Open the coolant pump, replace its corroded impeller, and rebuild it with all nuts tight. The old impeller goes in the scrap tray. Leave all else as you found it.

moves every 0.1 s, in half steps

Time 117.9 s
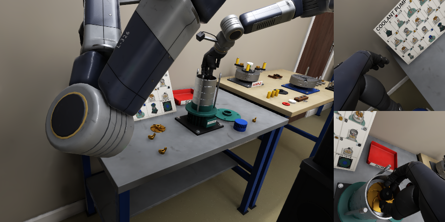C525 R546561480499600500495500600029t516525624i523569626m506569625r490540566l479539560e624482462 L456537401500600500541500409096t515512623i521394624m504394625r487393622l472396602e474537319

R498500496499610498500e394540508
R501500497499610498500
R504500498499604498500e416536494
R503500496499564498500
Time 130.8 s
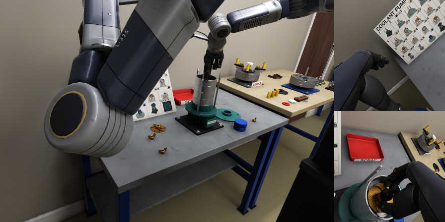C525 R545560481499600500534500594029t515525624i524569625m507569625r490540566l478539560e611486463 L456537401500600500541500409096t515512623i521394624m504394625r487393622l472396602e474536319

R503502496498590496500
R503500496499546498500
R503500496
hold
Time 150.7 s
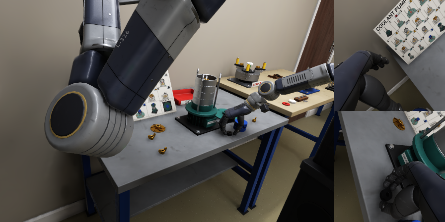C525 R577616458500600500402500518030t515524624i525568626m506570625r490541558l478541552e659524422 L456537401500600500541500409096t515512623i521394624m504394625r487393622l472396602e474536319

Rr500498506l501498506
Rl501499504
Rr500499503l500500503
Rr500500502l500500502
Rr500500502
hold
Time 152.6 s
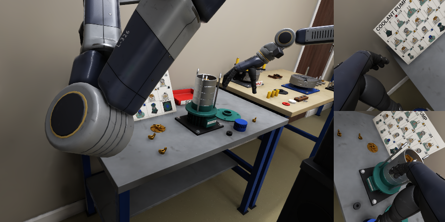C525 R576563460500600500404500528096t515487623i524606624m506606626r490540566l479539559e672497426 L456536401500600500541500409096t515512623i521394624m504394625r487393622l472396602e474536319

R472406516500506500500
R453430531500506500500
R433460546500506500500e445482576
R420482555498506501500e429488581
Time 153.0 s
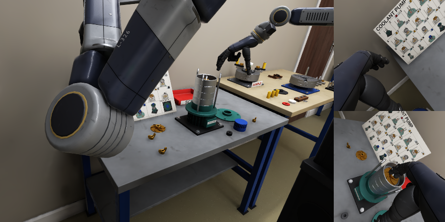C525 R566547467500600500405500533096t515487623i524606624m506606626r490540566l479539559e665491438 L456536401500600500541500409096t515512623i521394624m504394625r487393622l472396602e474536319

R417494556500506500500
R419506553500506500500
R426518549501506502500
R452526534503506501500
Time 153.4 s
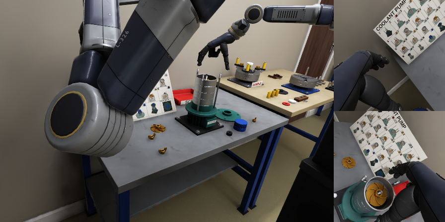C525 R548548479500600499407501537096t515487623i524606624m506606626r490540566l479539559e648492452 L456537401500600500541500409096t515512623i521394624m504394625r487393622l472396602e474536319

R483530511
R500522500
hold
hold
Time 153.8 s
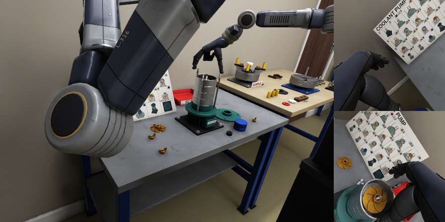C525 R546553481500600500408501538096t515487623i524606624m506606626r490540566l479539559e645494453 L456537401500600500541500409096t515512623i521394624m504394625r487393622l472396602e474536319

hold
hold
hold
R503524496e497508499
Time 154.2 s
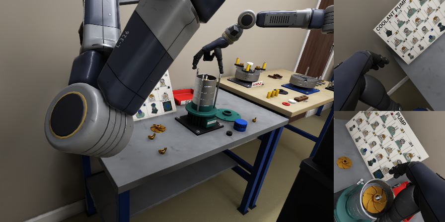C525 R546553481500600500408500538096t515487623i524606624m506606626r490540566l479539559e645494453 L456537401500600500541500409096t515512623i521394624m504394625r487393622l472396602e474536319

R502546495501502502500e498518496
R501548497
R502536499
R501520497
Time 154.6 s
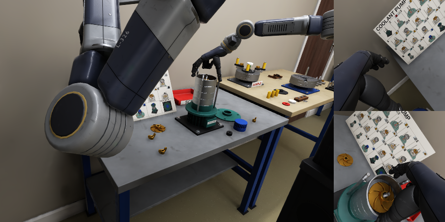C525 R546562480500600500408500539096t515487623i524606624m506606626r490540566l479539559e645499452 L456537401500600500541500409096t515512623i521394624m504394625r487393622l472396602e474536319

hold
hold
Rt500504502i500492502m500496500
Rt500512502i500490502m500489500
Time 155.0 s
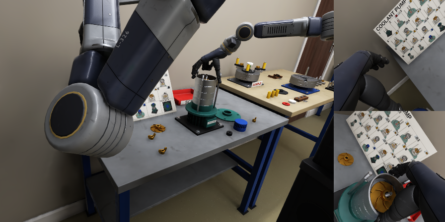C525 R546563480500600500408500539096t515489623i524601625m506603626r490540566l479539559e645499451 L456537401500600500541500409096t515512623i521394624m504394625r487393622l472396602e474536319

R502498499t500512502i500492501m500489500
Rt500511503i499496501m500498500
Rt501535505i499484502m500487500r500501498l500500498
Rt502558499i498471502m500475498r500500497
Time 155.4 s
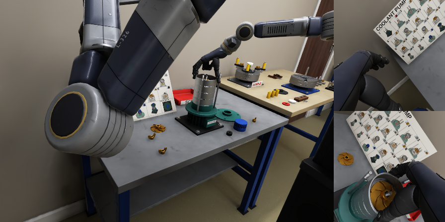C525 R546563480500600500408500539092t515493624i524600625m506600626r490540566l479539559e645499452 L456536401500600500541500409096t515512623i521394624m504394625r487393622l472396602e474536319

Rt503564494i498466501m500470497r500500497l500500497
Rt503562491i498465500m499468496r500500497
Ri497464500r500500497l501501498
Rr500500497l501501498
Rm500468496r500500497l500501498
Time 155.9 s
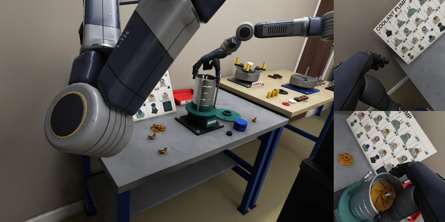C525 R546563480500600500408500539087t515497625i524599625m506600625r490540560l479540554e645499451 L456537401500600500541500409096t515512623i521394624m504394625r487393622l472396602e474536319

R500496500
R500486500r500501497l500500498
R500472500
R501458497l500501498
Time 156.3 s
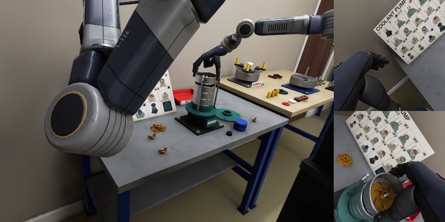C525 R546560480500600500408500539087t515498625i524599625m506600626r490541557l479541552e645498452 L456537401500600500541500409096t515512623i521394624m504394625r487393622l472396602e474536319

R501448497
R501438497t503559491r500501499e502464508
R498434492
R483442466
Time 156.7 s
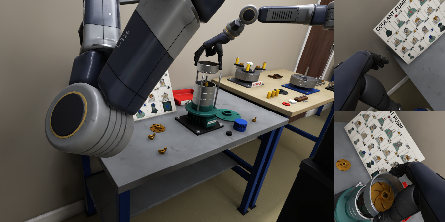C525 R545547479500600500408499539087t515498625i524599625m506600626r490542556l478542551e646491453 L456536401500600500541500409096t515512623i521394624m504394625r487393622l472396602e474536319

R465458437r499502499
R452478416500502500500e464484521
R447492406
R446500404
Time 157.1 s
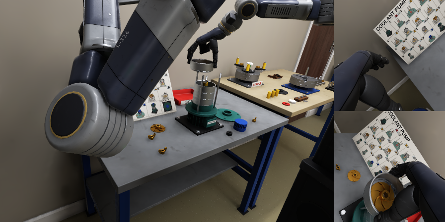C525 R534543461500600500408500540087t514498625i524599625m506600626r490543556l478542551e639488457 L456537401500600500541500409096t515512623i521394624m504394625r487393622l472396602e474536319

R448508408
R452530416500502500500
R461556428e437540508
R473580447e455554496
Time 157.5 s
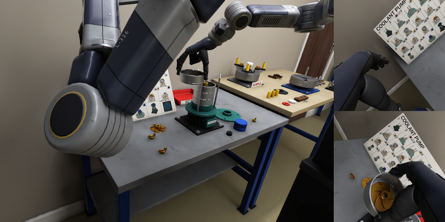C525 R524553444500600500409500541087t514498625i524599625m506600626r490543556l478542551e624495460 L456537401500600500541500409096t515512623i521394624m504394625r487393622l472396602e474536319

R482594464500502500500e469564487
R491600478e483566480
R495602487e490562476
R498604492499502503500e495560473
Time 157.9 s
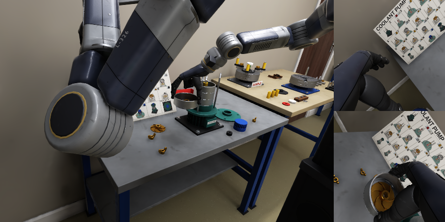C525 R522576440500600500409500542087t514498625i524599625m506600626r490543556l478542551e619509456 L456537401500600500541500409096t515512623i521394624m504394625r487393622l472396602e474536319

R500604496e498558470
R504604498e497554468
R504604498e493552465
R502604499500502500500e490552463
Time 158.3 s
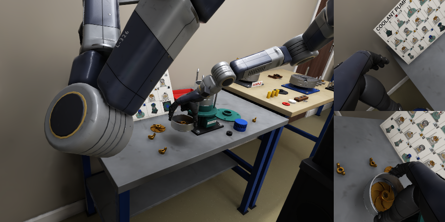C525 R521599439500600500410500543087t514498625i524599625m506600626r490543556l478542551e618522449 L456537401500600500541500409096t515512623i521394624m504394625r487393622l472396602e474536319

R503596501e488548463
R504568500t503558492i497463500m500467496e491534473
R504536498e494518485
R502512499e497506495
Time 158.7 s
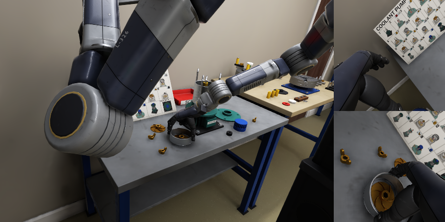C525 R522613439500600500410500543087t514498625i524599625m506600626r490543556l478542551e616529443 L456537401500600500541500409096t515512623i521394624m504394625r487393622l472396602e474536319

Re497502499
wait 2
R503500501t501530501i499481502m500483500
Rt500501500i500499500m500500501
Rt500499500i500501500m500501500
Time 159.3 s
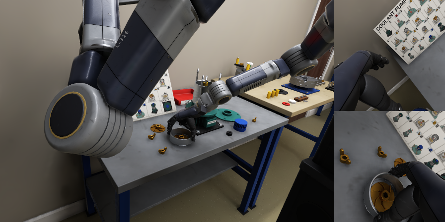C525 R522613439499600500410500543088t514497625i524599625m506600626r490543556l478542551e617530443 L456537401500600500541500409096t515512623i521394624m504394625r487393622l472396602e474536319

Rt500498500i499503500m500503500
Rt500498500i499502500m500503500
Rt500497499i500504499m500504500r500499502l500499501
Rt501496499r501496503l500500503
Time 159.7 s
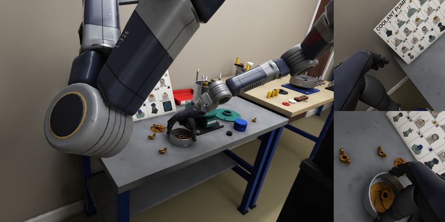C525 R522613440500600500410500543096t514492624i524603625m506604626r490543556l478542551e617530443 L456537401500600500541500409096t515512623i521394624m504394625r487393622l472396602e474536319

Rt501496499r500499505l500499504
Rr500499503
Rr500501505l501498505
R502474499500502500500l501498503
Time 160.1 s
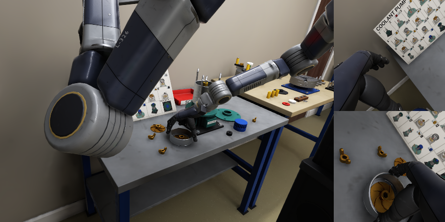C525 R522613440500600500410500543096t515488623i524606624m506606626r490541562l478540556e616530443 L456537401500600500541500409096t515512623i521394624m504394625r487393622l472396602e474536319

R502430499r500501503l501499503e509470527
R502398499501502502500t500508501i499487501m500492499r500499503e512454537
R502392499498504501500t500511501i499483501m500489499e511452535
R503392501496506502500t500512501i500486501m500488500e509452531
